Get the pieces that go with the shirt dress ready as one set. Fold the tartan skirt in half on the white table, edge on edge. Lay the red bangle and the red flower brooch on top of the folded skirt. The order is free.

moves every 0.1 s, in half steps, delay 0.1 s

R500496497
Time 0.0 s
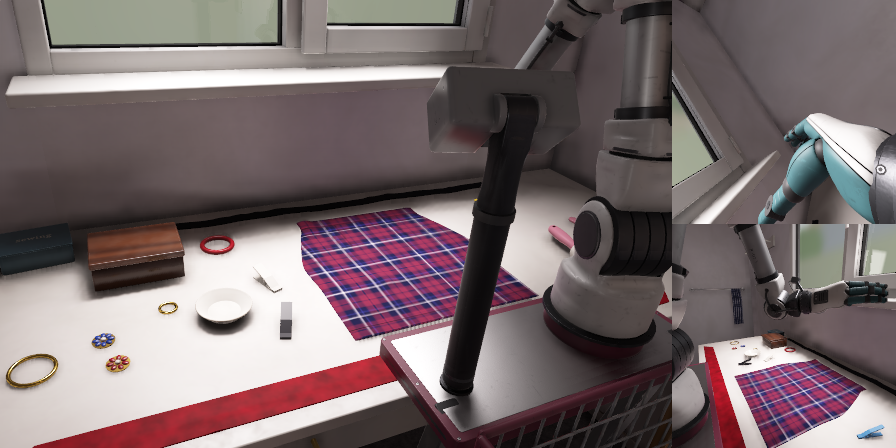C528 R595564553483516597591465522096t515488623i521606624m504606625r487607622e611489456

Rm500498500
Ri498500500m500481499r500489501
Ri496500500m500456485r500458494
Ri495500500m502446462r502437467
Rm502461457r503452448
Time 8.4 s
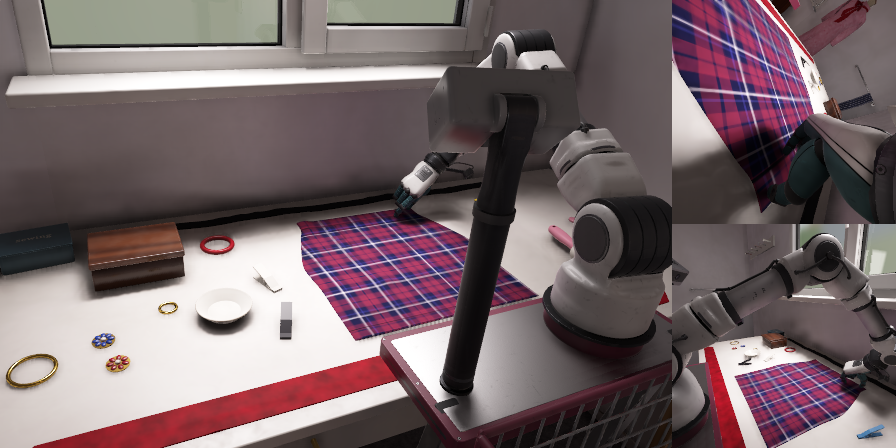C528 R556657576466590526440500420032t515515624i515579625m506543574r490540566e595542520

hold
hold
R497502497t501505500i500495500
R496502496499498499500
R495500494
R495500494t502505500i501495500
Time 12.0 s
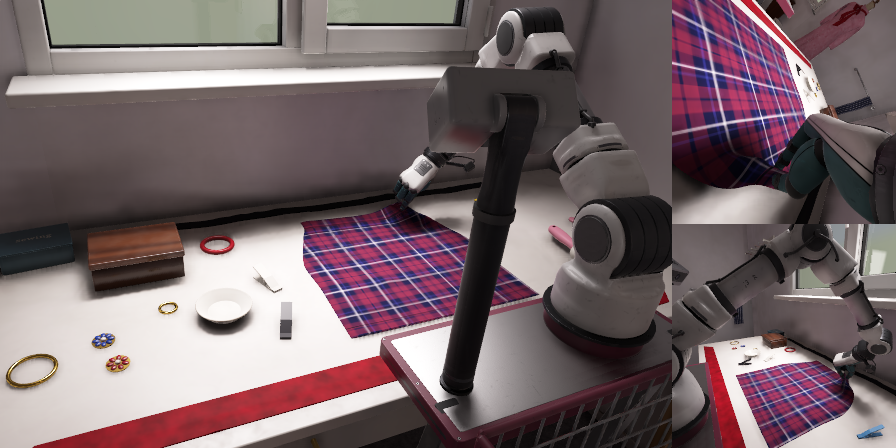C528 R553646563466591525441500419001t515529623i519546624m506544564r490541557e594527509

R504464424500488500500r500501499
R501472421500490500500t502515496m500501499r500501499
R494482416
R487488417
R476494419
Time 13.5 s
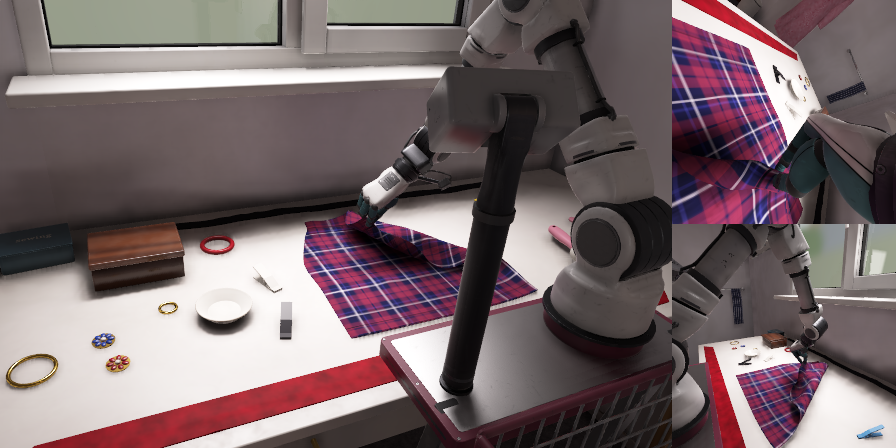C528 R525642526474591532423500436001t513529624i518545624m506545563r490543556e584511490

R449500519500528500500
R452500522497528500500
R456500523496526498500
R460500528492526497500
R463500528489524497500
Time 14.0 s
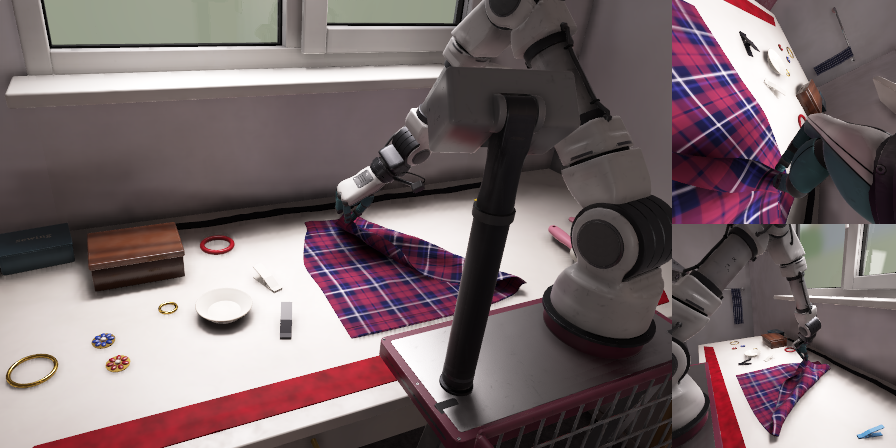C528 R513643532483592535410500457001t513529624i518545624m506545563r490543556e578514490

R469502531488524495500
R470504532488524495500
R473504533488524495500
R476506533486526496500
R474510534489526497500
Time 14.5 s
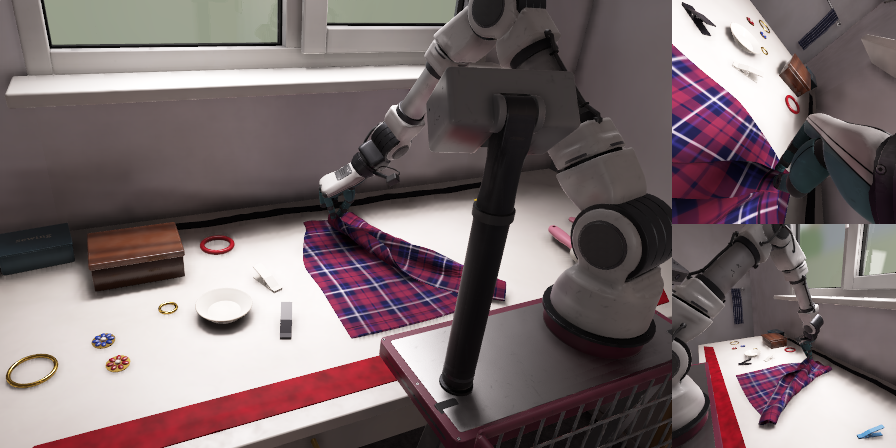C528 R505644540494596526403500478001t512529624i518545623m506545563r490543556e572519492

R475512541493526498500t504516496
R475516544496526501500
R479518543497526500500
R484518539497522500500
R486514532499518501500
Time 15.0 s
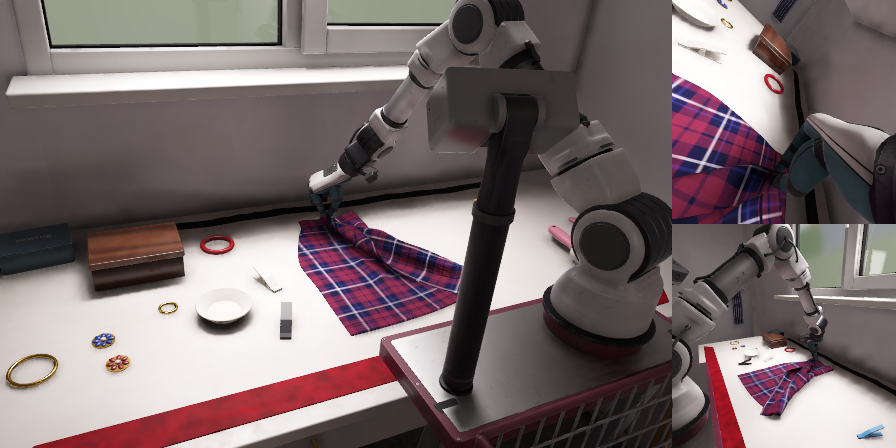C528 R499650551501598519400500502001t512529624i518544623m506545563r490543556e565527495

R490510528500516500500
R492508518500512500500
R494504511500508500500
hold
hold
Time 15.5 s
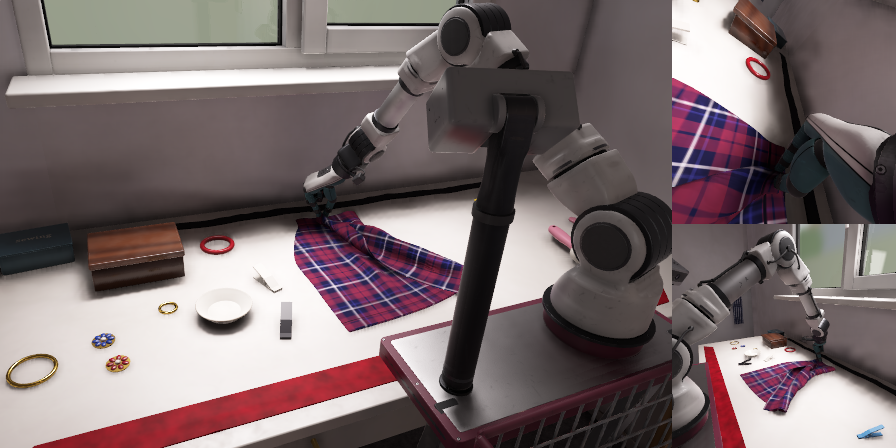C528 R497652556503598519401500512001t512529624i518544623m506545563r490543556e563530496

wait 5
Ri502489495
R501496499t504508498i500501500m500499503r500499503
R501494499t504495500i498522503m500498507r500497506
Rt503486500i497533502m500500508r500498506
R499494499t502484500i498531500m500500506r500499506
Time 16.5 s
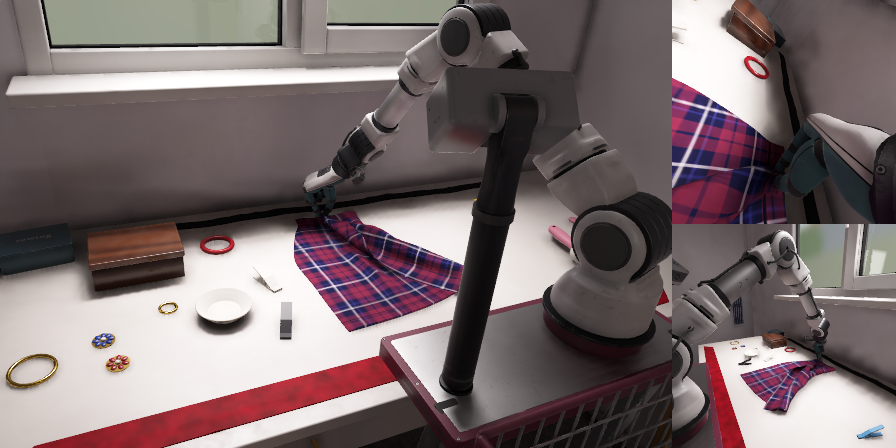C528 R497652556502598519401500512014t515524624i516563626m506543569r490540561e563530496

R499492499t500490500i499517499m500500502r500500505
R500480497m500500503
R500466497
R502446496
R506432492m500500501
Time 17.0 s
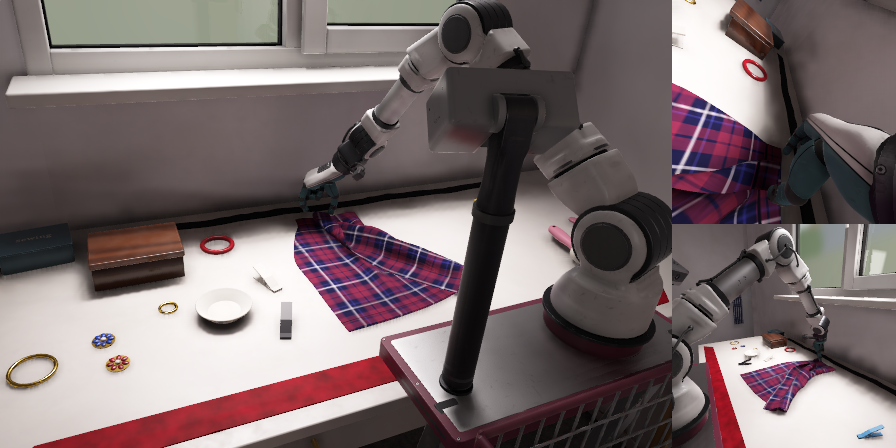C528 R497647556502598519401500512033t515514624i515580625m506544574r490540566e563526492

R518426481500498500500
R530432470503492500500
R533450465504480502500
R534470466508468503500
R536486462510462502500e548478508
